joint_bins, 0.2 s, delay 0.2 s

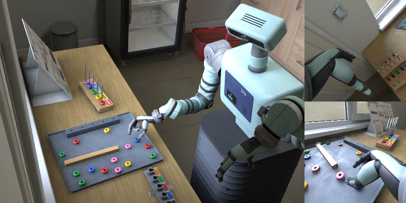R joints 2 13 -21 129 -1 -87 125, 453 -192 48, 61 36 -70, 51 -86 0, 20, tips 13 17 104, 13 62 105, 6 37 62. L joints 5 104 45 111 134 -108 66, 404 390 426, 0 0 -100, -100 0 0, 81, tips 13 10 103, 18 -89 104, 3 -90 105. Torso joints 207. Base. Camera 889 870 1137, -34 -71 -62, -92 39 6

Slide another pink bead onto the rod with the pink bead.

137 123 126 112 122 133 130 63 128 128 128 128 128 128 128 128 128 128 128 128 128 128 128 128 255 128 128 128 128 128 128 128 128 128 128 128 128 128
